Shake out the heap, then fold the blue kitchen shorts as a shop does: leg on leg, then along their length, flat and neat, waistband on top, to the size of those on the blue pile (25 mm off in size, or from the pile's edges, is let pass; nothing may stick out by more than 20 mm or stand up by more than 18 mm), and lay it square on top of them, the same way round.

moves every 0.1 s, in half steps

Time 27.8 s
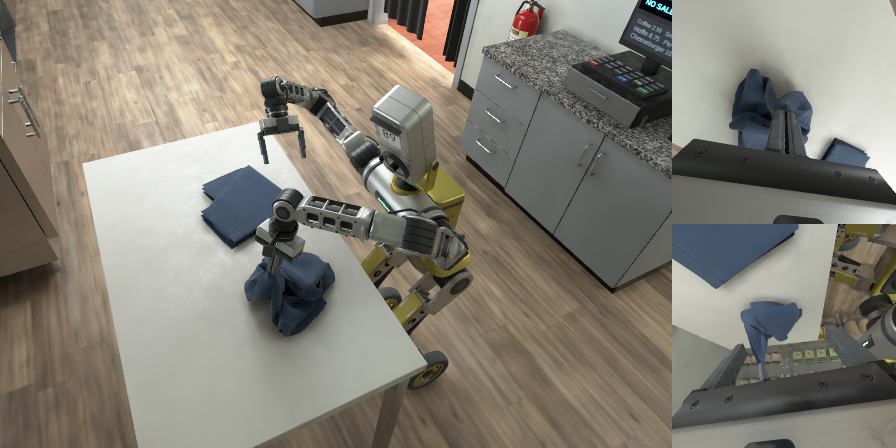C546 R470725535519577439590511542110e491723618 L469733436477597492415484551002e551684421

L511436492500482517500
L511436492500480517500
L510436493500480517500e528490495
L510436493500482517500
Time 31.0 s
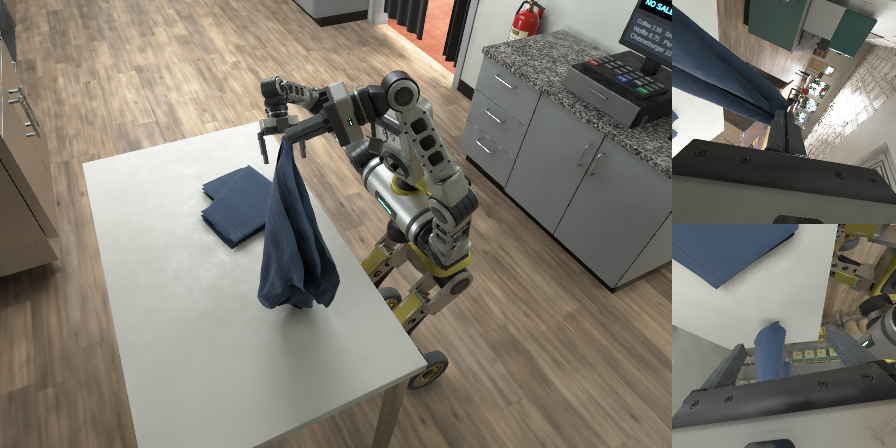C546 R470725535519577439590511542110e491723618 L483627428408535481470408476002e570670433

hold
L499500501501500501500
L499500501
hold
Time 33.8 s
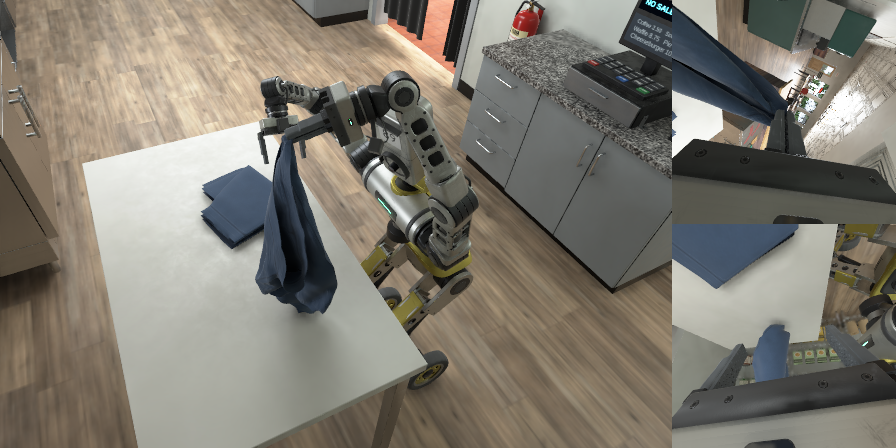C546 R470725535519577439590511542110e491723618 L483627428408535481470408476002e570670433

hold
hold
hold
hold
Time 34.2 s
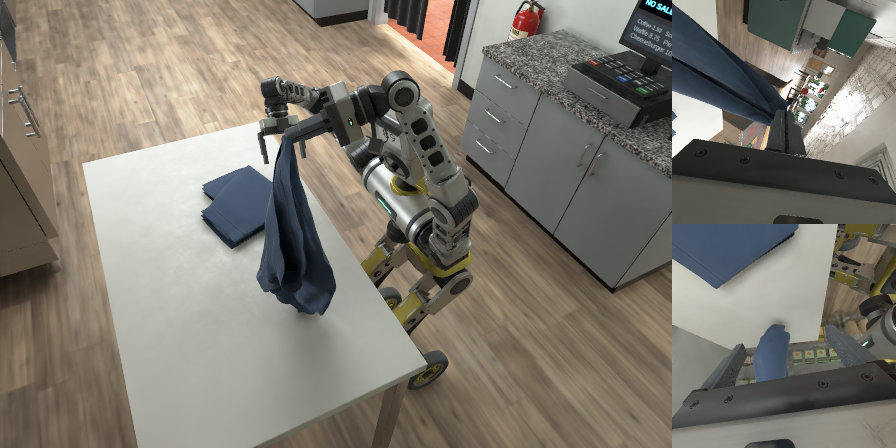C546 R470725535519577439590511542110e491723618 L483627428408535481470408476002e570670433

hold
hold
hold
hold
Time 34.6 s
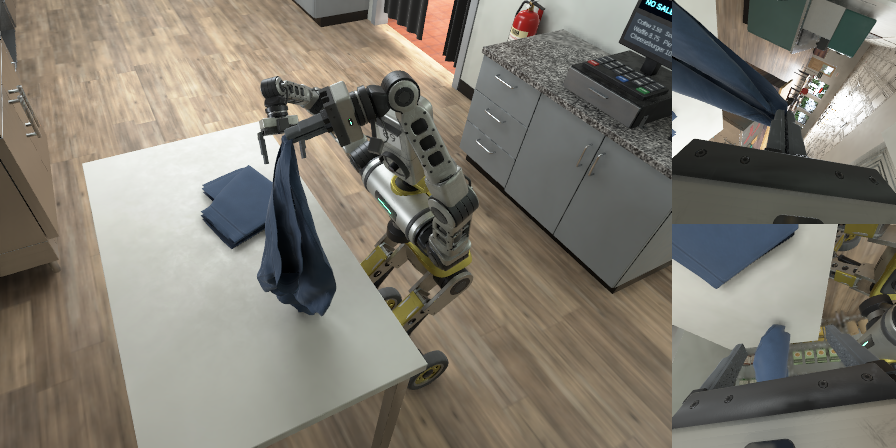C546 R470725535519577439590511542110e491723618 L483627428408535481470408476002e570670433

hold
L501498501497502503500
L501498501494506503500
L503496503494510503500
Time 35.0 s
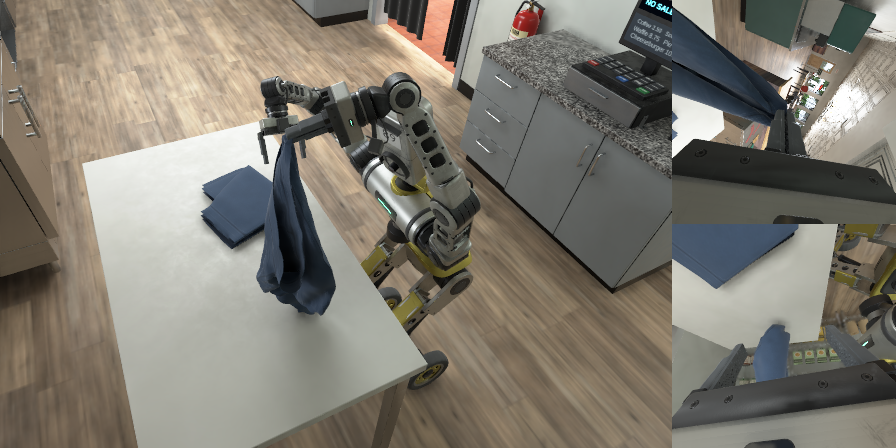C546 R470725535519577439590511542110e491723618 L483626428407533483470407479002e571670432

L503498506491512503500
L501496507487516504500
L504496507486520505500
L504496507483522505500
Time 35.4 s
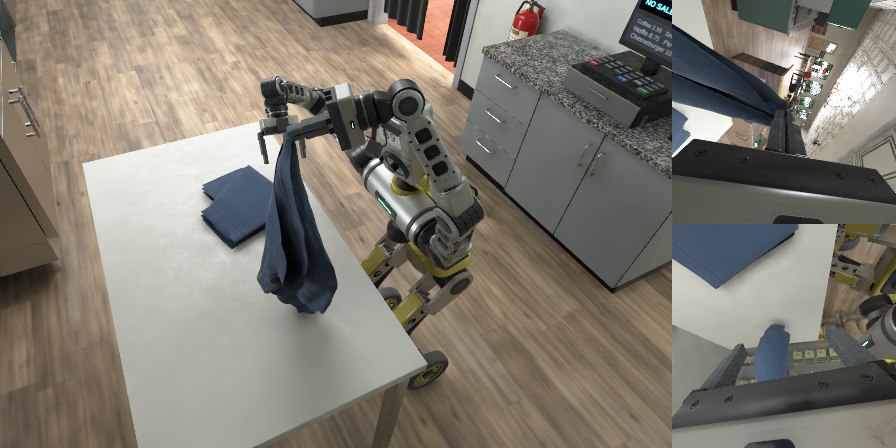C546 R470725535519577439590511542110e491723618 L484626430405529492471405492002e572672428

L504496507483522505500
L504498510483522505500
L506498509483522505500
L506496509483522505500
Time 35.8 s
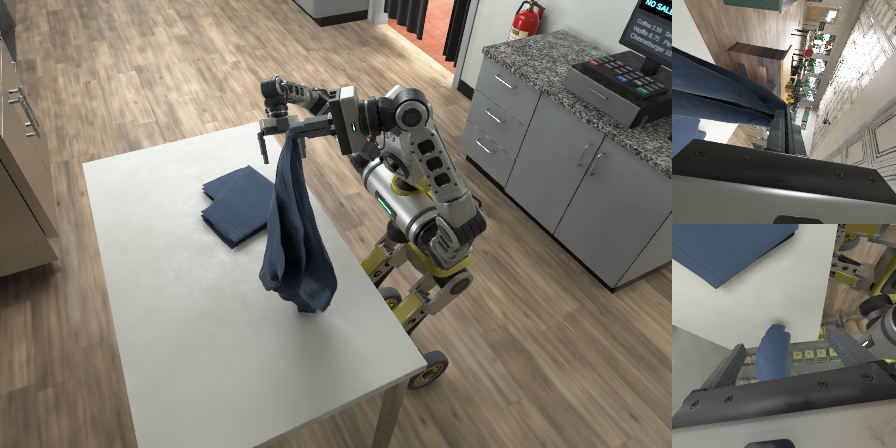C546 R470725535519577439590511542110e491723618 L485626431403526504475404509002e573674423

L504498510482522504500
L506498511482522504500
L507498510483522505500
L507498507483522505500
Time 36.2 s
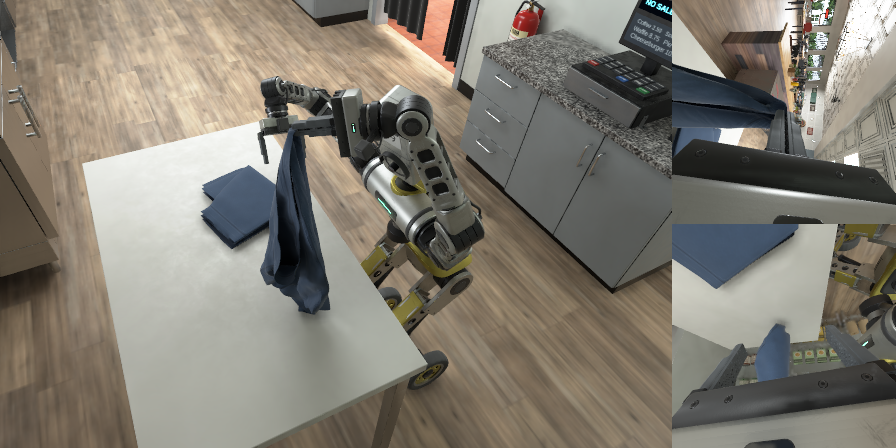C546 R470725535519577439590511542110e491723618 L486625434404524517481405526002e572676420

L507498510483522505500
L507498510483522505500
L507498510483520508500
L507498510483520511500
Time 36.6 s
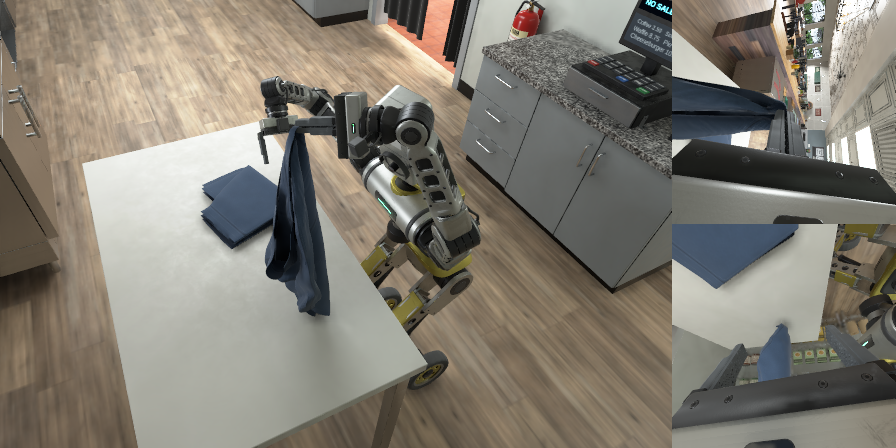C546 R470725535519577439590511542110e491723618 L488625436407522530491409541002e571678418

L508498509483520511500
L508498509484520513500
L507498510484520513500
L507498510481520513500
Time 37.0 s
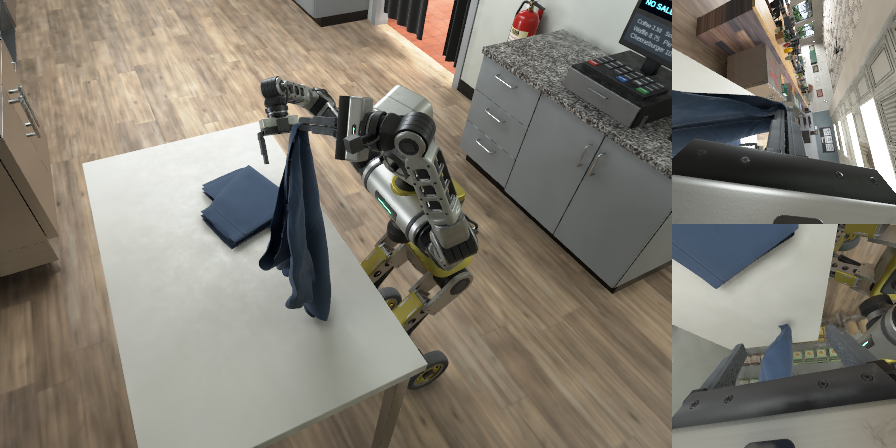C546 R470725535519577439590511542110e491723618 L489625437410519540504414551002e569680415

L508498511481520513500
L510500510484518513500
L510498510484518513500
L510498510484520513500
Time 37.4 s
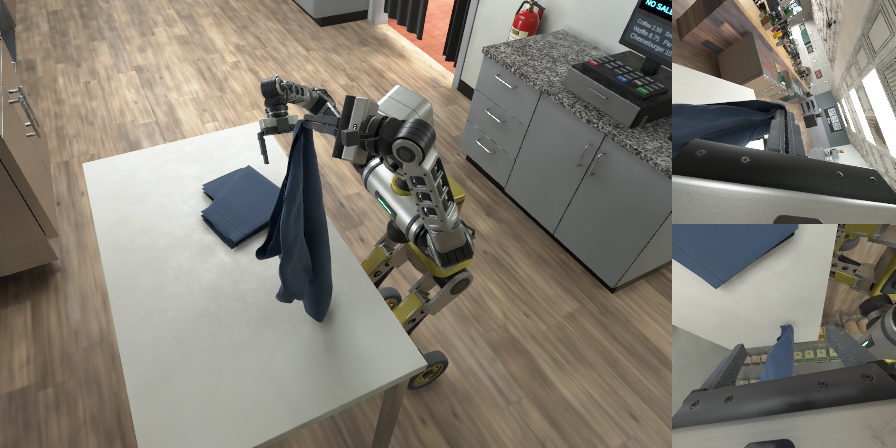C546 R470725535519577439590511542110e491723618 L492625440416517551522424561002e568682414

L510500510483520511500
L510500510483520511500
L510500510484518513500
L507500507487516510500
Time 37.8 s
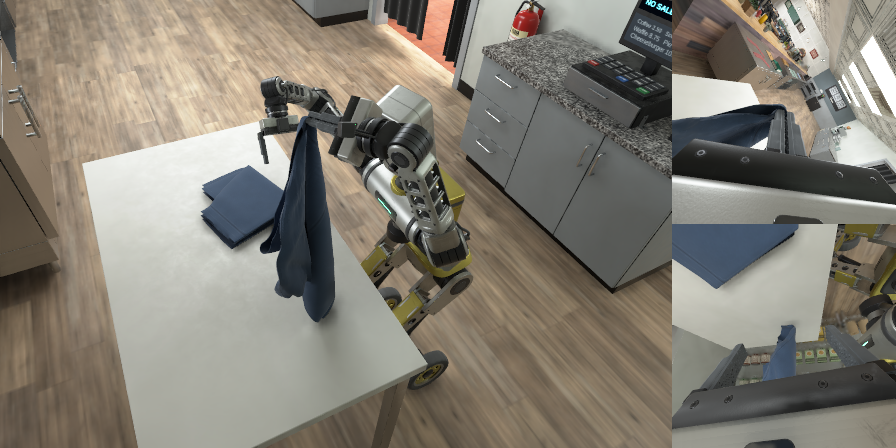C546 R470725535519577439590511542110e491723618 L493625442422517560536433565002e565682414

L507500504490512507500
L504500507493508507500
L504498504494506506500
L503498500
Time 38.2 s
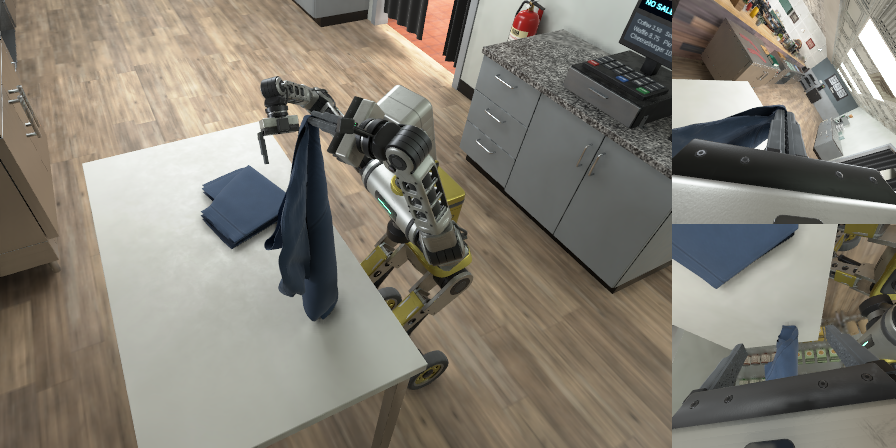C546 R470725535519577439590511542110e491723618 L495625443426517565544439566002e564682415

hold
hold
hold
hold
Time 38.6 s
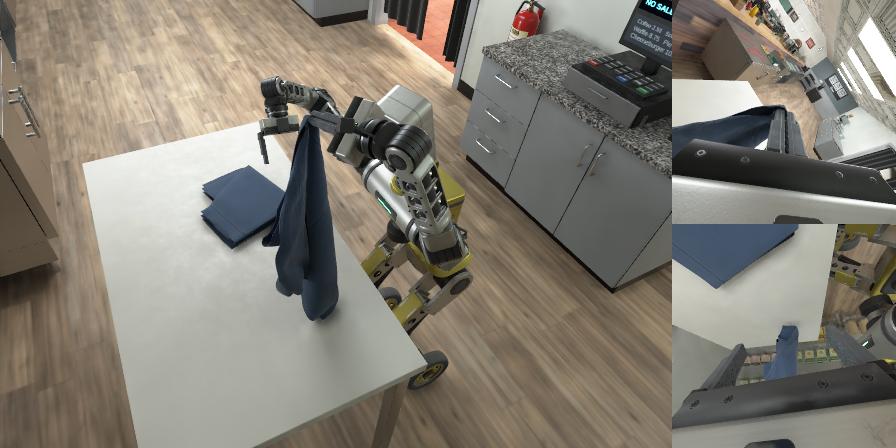C546 R470725535519577439590511542110e491723618 L495625443426517565544439566002e563682415

hold
hold
hold
hold
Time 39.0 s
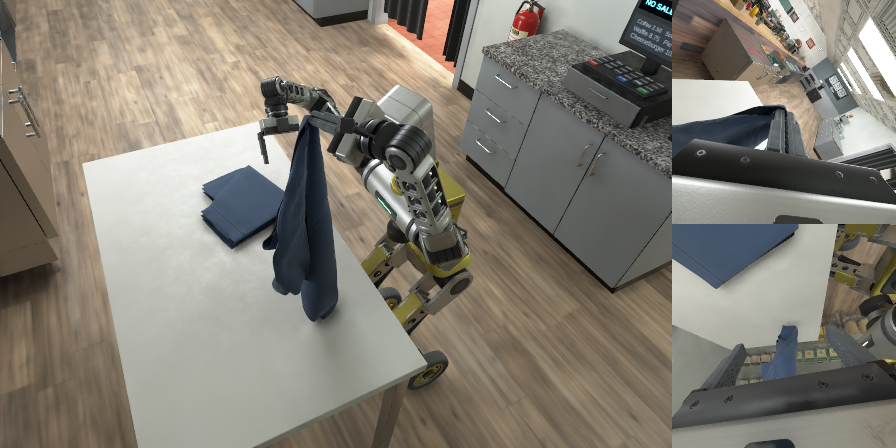C546 R470725535519577439590511542110e491723618 L495625443426517565544439566002e563682415

hold
hold
hold
hold
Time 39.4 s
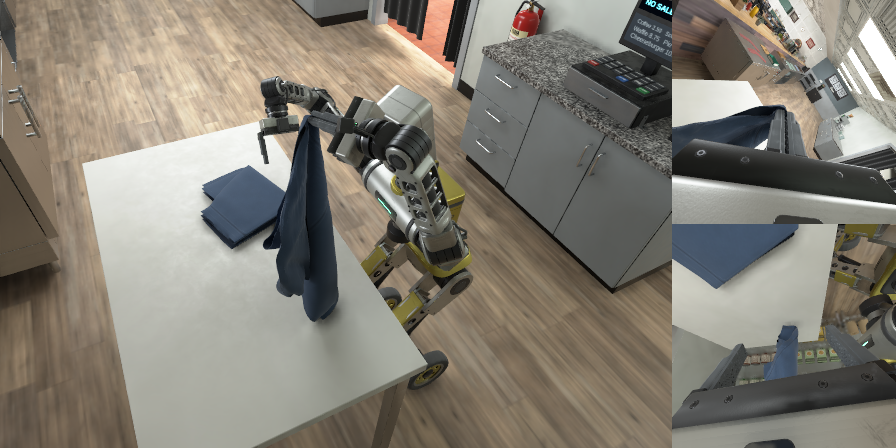C546 R470725535519577439590511542110e491723618 L495625443426517565544439566002e563682415

hold
hold
hold
hold
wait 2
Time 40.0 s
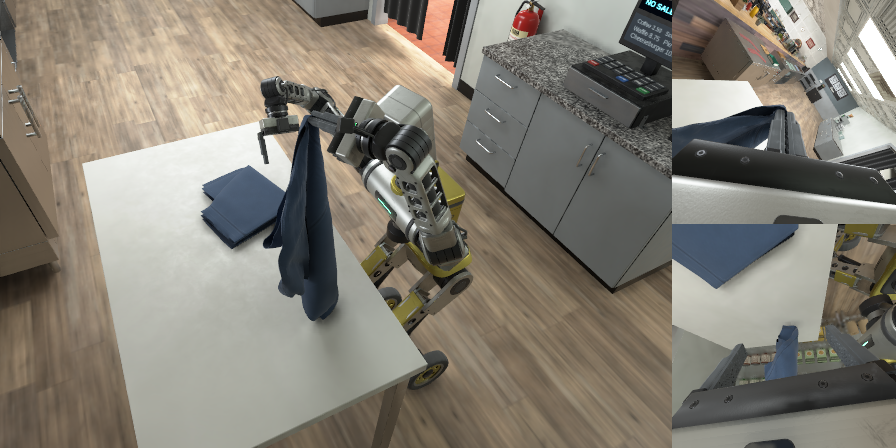C546 R470725535519577439590511542110e491723618 L495625443426517565544439566002e563682415

L501496504501502501500
L503492506501506501500
L506486509503508503500
L508482511503510506500
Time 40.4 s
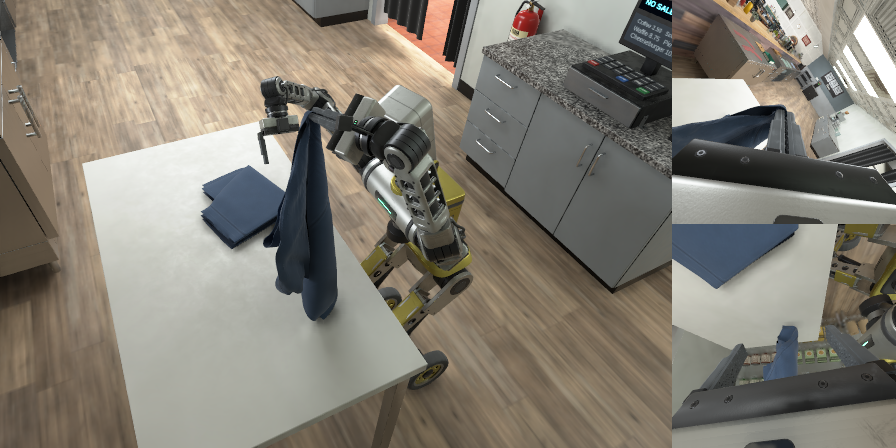C546 R470725535519577439590511542110e491723618 L495623444428515568547439563002e562681417

L513478516504514507500
L514476517507516507500
L514478520507516507500
L517480520507518507500
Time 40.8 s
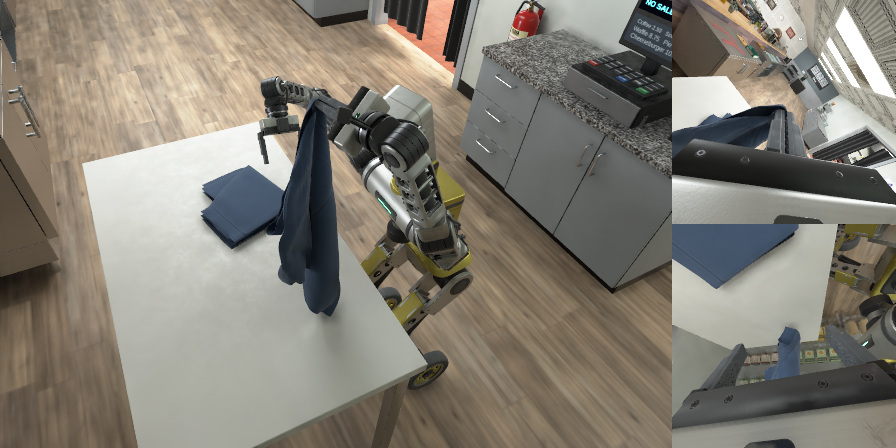C546 R470725535519577439590511542110e491723618 L498619447435510575556439556002e560679421

L515488521506520506500
L514494520504520504500
L515498521503520503500
L517498523503518503500
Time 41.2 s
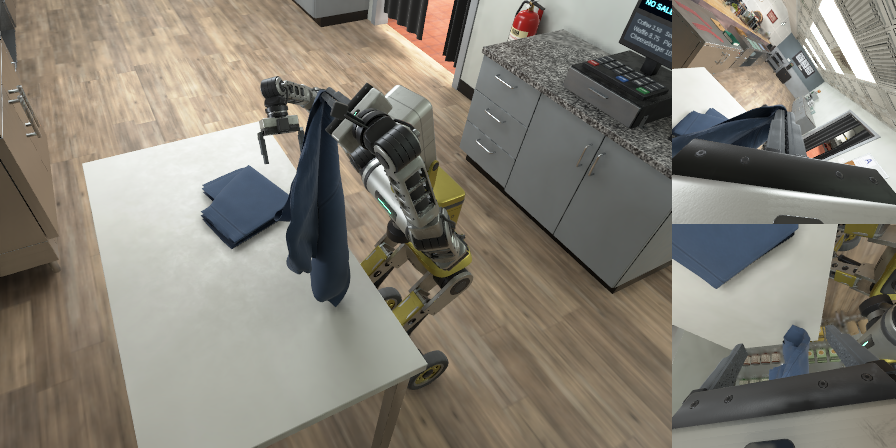C546 R470725535519577439590511542110e491723618 L501618452447506585565439545002e558679423

L515498524503520503500
L515500521503520503500
L514500523503520503500
L517500523503520503500
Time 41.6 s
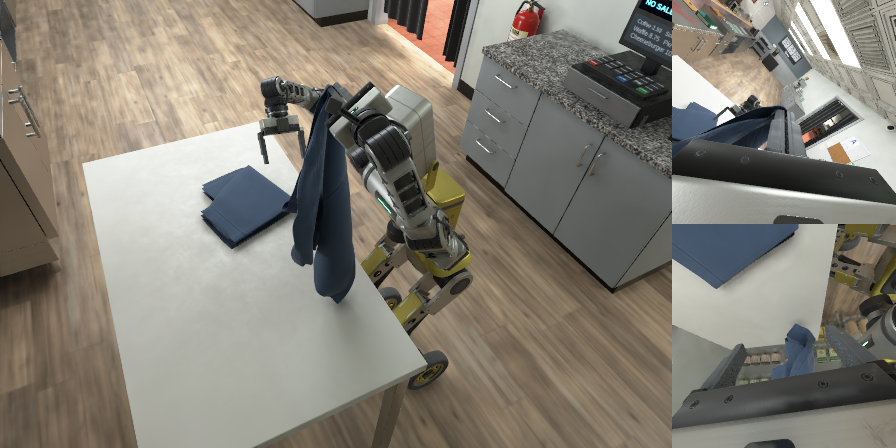C546 R470725535519577439590511542110e491723618 L505618458462503592573439532002e555680423

L515500524503520503500
L515500524503520503500
L515502524503520503500
L514504523503518503500
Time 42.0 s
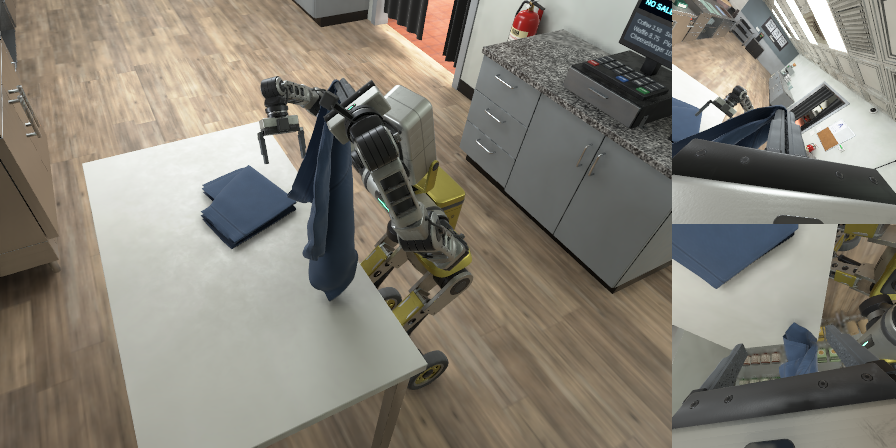C546 R470725535519577439590511542110e491723618 L509618463476501597578440520002e552682423

L513502519503516503500
L510502516501512501500
L507502513501508501500
L506500509501506501500
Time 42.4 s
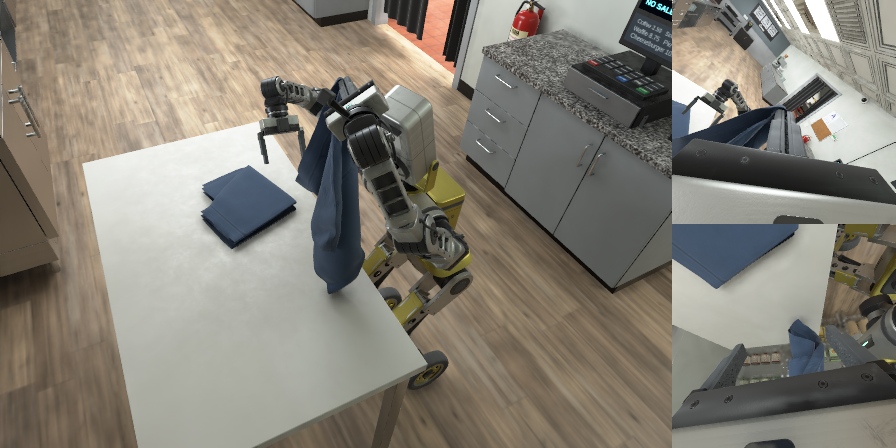C546 R470725535519577439590511542110e491723618 L511619466484500599580441513002e550684422

hold
hold
hold
hold
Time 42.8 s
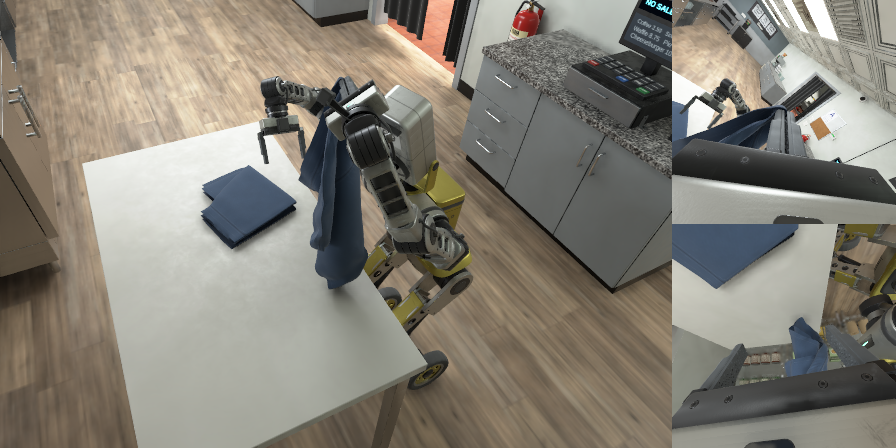C546 R470725535519577439590511542110e491723618 L511619466484500599580441513002e550684423

hold
hold
hold
hold
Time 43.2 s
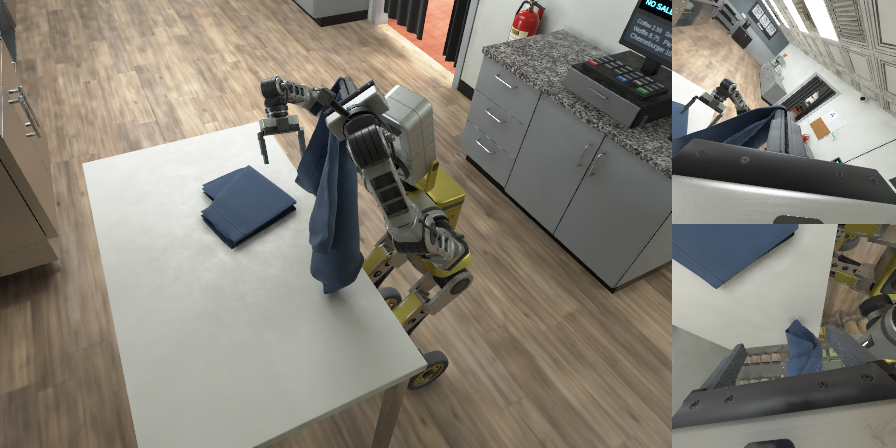C546 R470725535519577439590511542110e491723618 L511619466484500599580441513002e550684423

hold
hold
hold
hold
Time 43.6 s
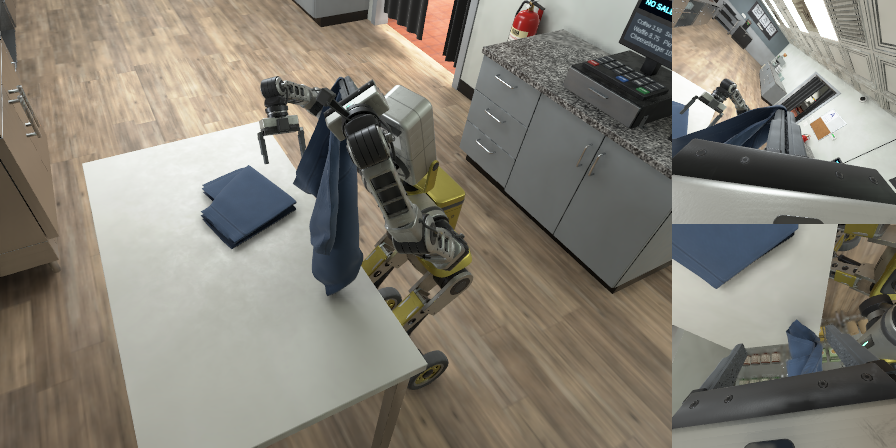C546 R470725535519577439590511542110e491723618 L511619466484500599580441513002e550684423

hold
hold
hold
hold
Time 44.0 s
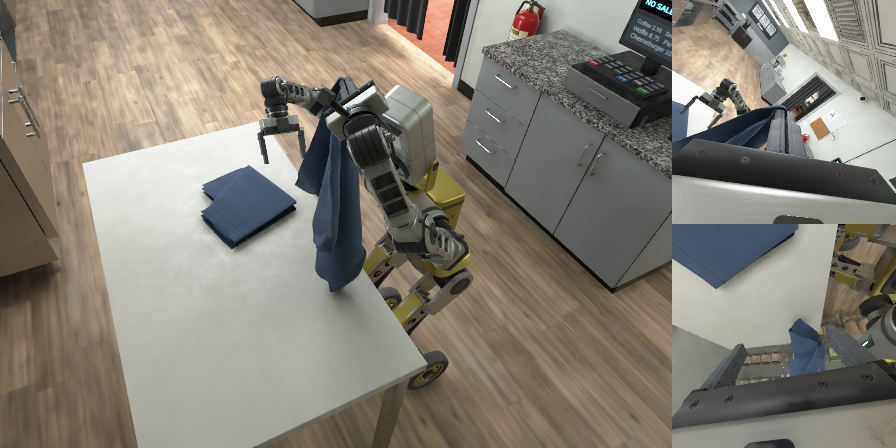C546 R470725535519577439590511542110e491723618 L511619466484500599580441513002e550684423

hold
hold
hold
hold
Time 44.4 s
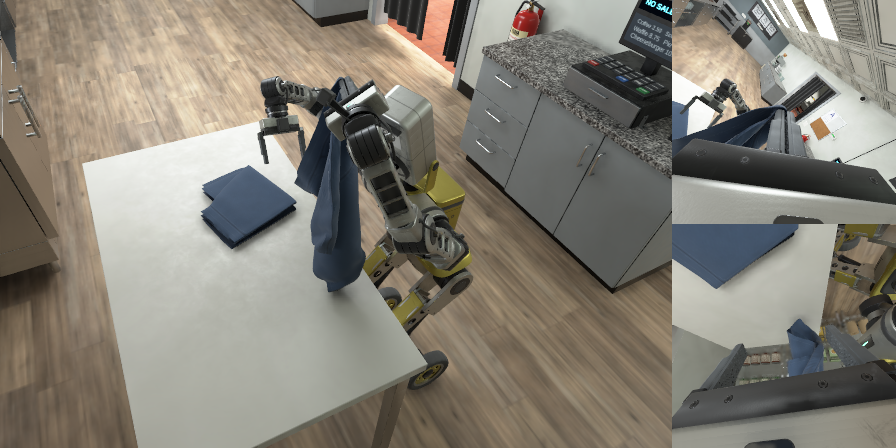C546 R470725535519577439590511542110e491723618 L511619466484500599580441513002e550684423

hold
hold
hold
hold
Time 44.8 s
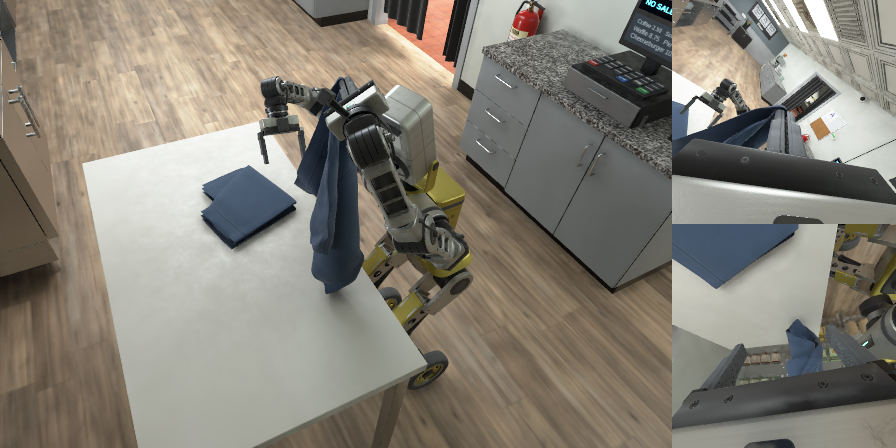C546 R470725535519577439590511542110e491723618 L511619466484500599580441513002e550684423

hold
hold
hold
hold
